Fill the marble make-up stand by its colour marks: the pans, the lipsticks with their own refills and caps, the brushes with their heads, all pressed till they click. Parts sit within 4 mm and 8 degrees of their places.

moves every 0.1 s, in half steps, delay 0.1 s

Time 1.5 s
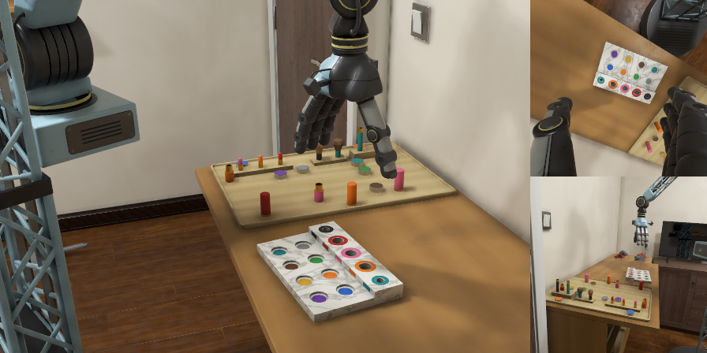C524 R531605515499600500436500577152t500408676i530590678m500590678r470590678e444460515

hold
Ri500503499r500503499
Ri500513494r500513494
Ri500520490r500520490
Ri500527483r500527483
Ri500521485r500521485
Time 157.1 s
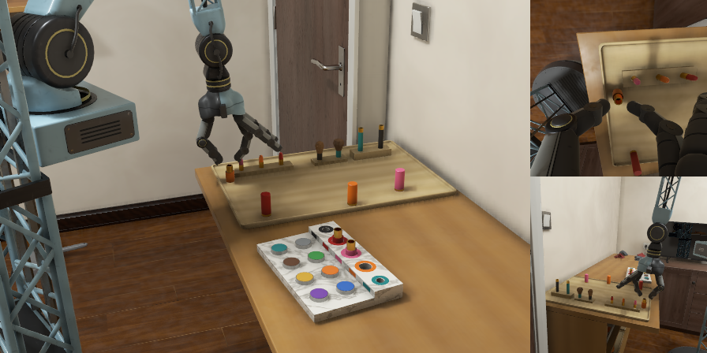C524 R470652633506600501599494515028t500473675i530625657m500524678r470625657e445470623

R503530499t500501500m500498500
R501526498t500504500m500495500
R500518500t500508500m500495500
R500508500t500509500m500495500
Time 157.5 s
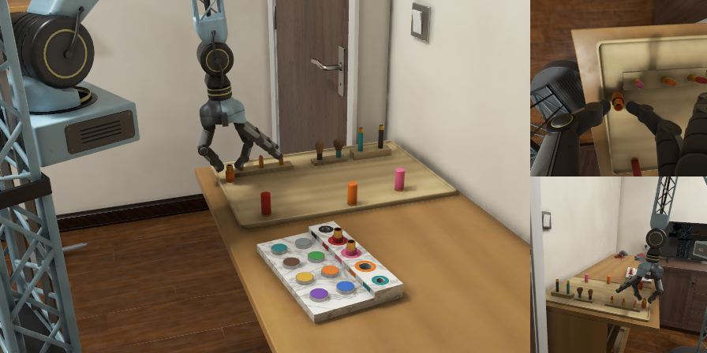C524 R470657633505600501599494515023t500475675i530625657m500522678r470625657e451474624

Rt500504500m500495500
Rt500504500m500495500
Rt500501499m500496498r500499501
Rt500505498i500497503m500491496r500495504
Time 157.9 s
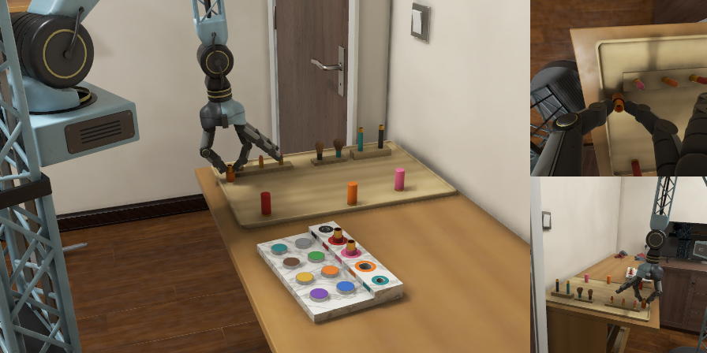C524 R470658633506600501599494515014t500481676i530625657m500518679r470625657e452475624

Rt500509496i500492507m500486494r500493506
R500498500i500491508m500487495r500493506
R500492500t500509497i500491507r500492506
R501482498i500491506r500492506
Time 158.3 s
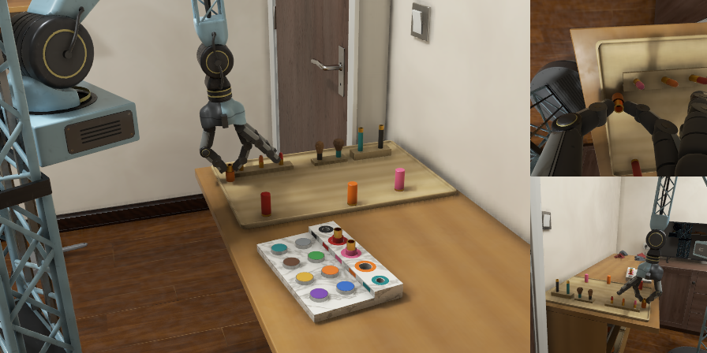C524 R470658633506600501599494515012t500481675i530617664m500516677r470618663e452475624

R508466488i500492505m500487495r500492506
R516454472i500492505r500492505
R530450448i500492505r500492505
R542456427500498500500i500492505
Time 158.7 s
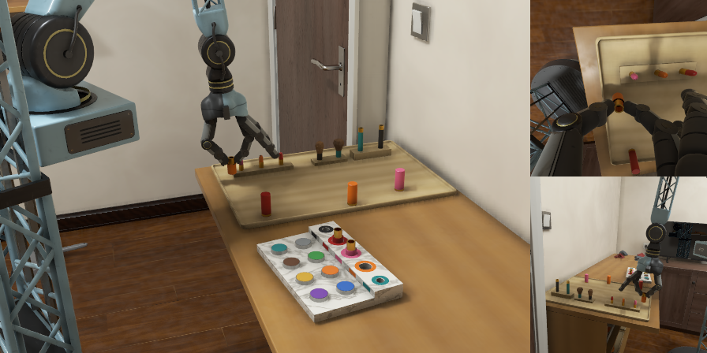C524 R473651630506600501599494515012t500482675i530607670m500517677r470607670e448470621

R549462413500496500500i500494503r500494503
R555468404500496500500
R557474401500496500500i500497501r500496502e524482425
R557480401i500496501r500496502e524488429
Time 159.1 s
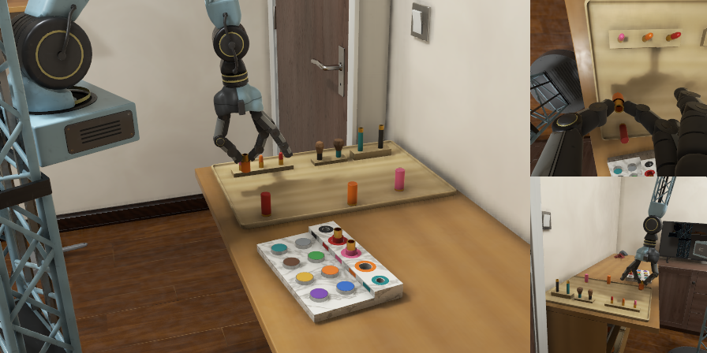C524 R483643612506600502598494518012t500482675i530599674m500517677r470600674e451463605

R557484401500498500500e525492430
R557486401497496501500i500497501r500497501e525494430
R558488399e527498431
R560490400498496499500r500497501e525500435
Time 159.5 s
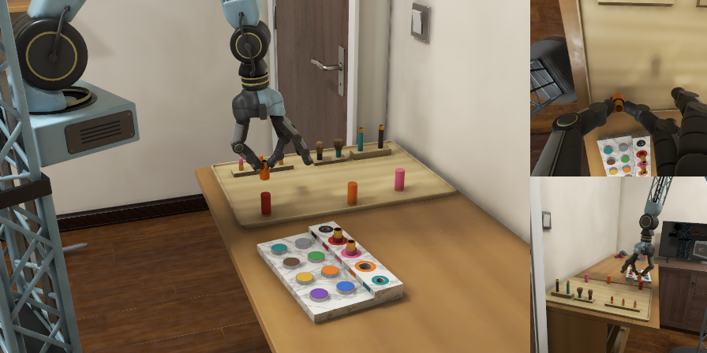C524 R495640592505600502598494520012t500482675i530595676m500517677r470597676e456461589

R557492401
R557492401500496500500
R557494401
R558498399498496499500
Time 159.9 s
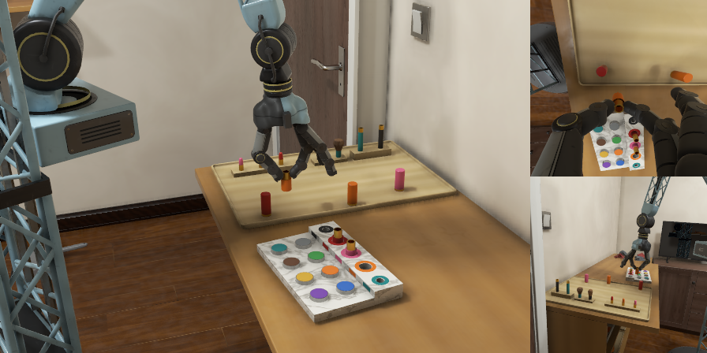C524 R507638572505600502597494523012t500482675i530595676m500517677r470595676e461461575

R557500401
R557500401498496499500
R557502401
R555504400498496499500
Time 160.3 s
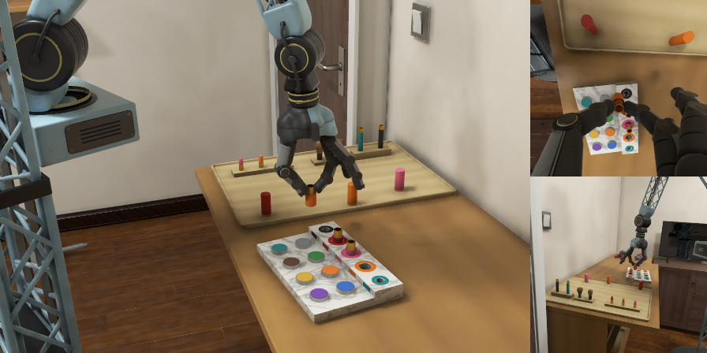C524 R519638552505600502597494525012t500482675i530595676m500517677r470594676e467464562

R557506401
R557508401500496500500
R556516403
R555520404498498499500
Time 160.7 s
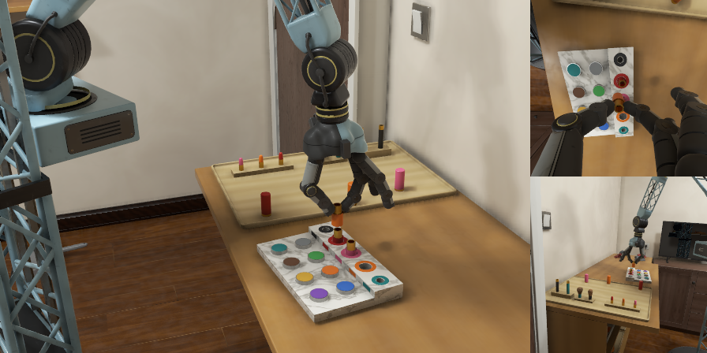C524 R531640532505600502596495528012t500482675i530595676m500517677r470594676e473469550

R548526419498498499500
R536530435498496499500
R521532461e527532475
R510530482e521524487
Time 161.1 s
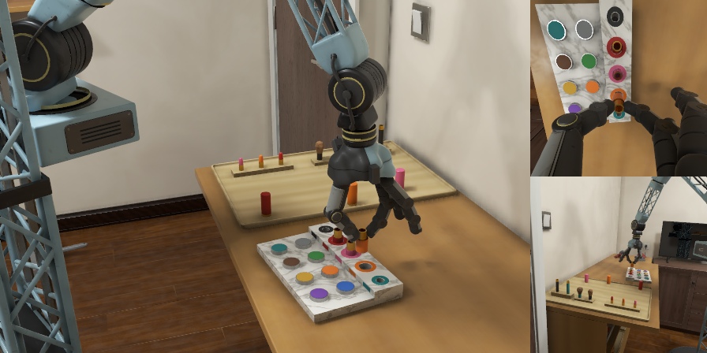C524 R540646516505600502595495530012t500482675i530595676m500517677r470594676e480477539

R504520498e512514496
R500512500e507508497
Re500502500
hold
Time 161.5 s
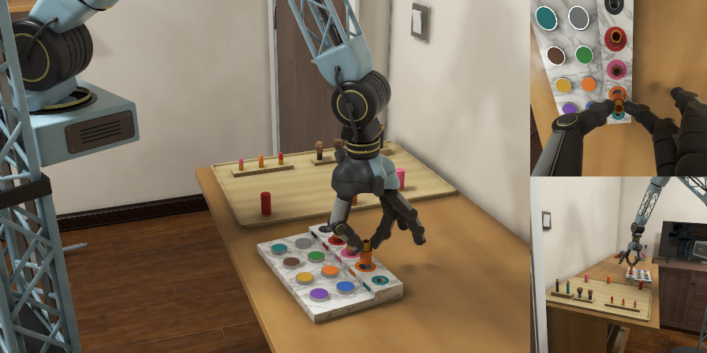C524 R540649515505600502595495530012t500482675i530595676m500517677r470594676e483481537

hold
hold
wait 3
R501506503502500501500
R501514503
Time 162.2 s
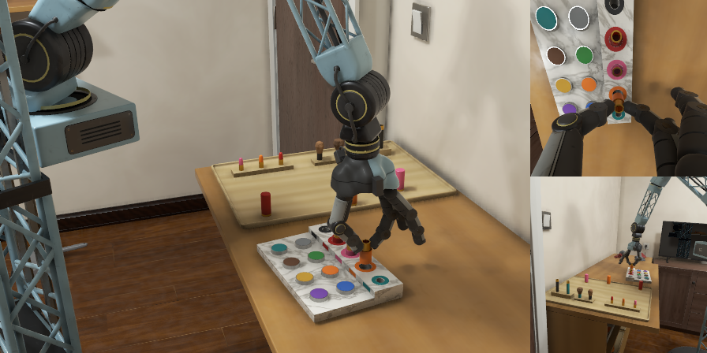C524 R540649515505600502595494530012t500482675i530595676m500517677r470594676e482481537

R502518501
R500516500
R500518500
R500520500
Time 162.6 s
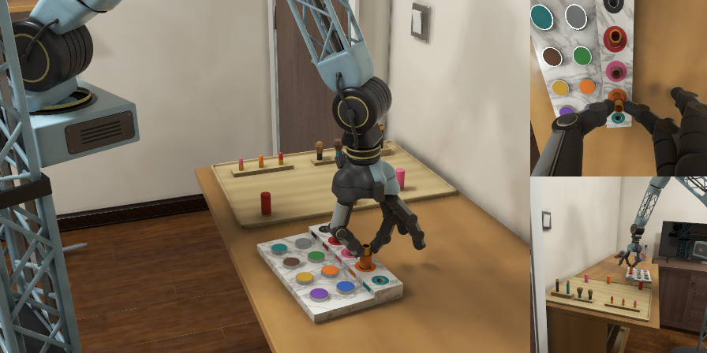C524 R541652516505600502595495530012t500482675i530595676m500517677r470594676e484483536

R500518500
R500512500
R498506499
hold
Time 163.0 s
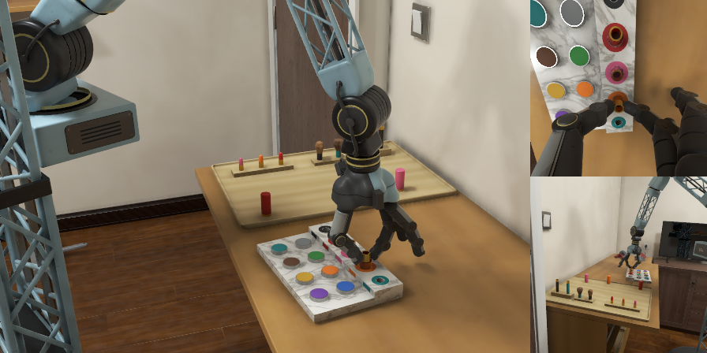C524 R541656516505600502595495530012t500482675i530595676m500517677r470594676e486485535

R500500500
hold
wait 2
R500502500t500504498m500494498
Rt500501500m500499500
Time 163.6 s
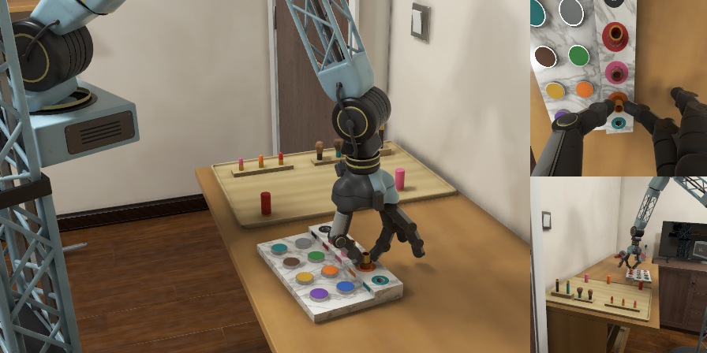C524 R541656516505600502595495530012t500482675i530595676m500517677r470594676e486486535

Rt500499500m500501500
Rt500499500
Rt500499500m500500499
Rt500499500m500501500
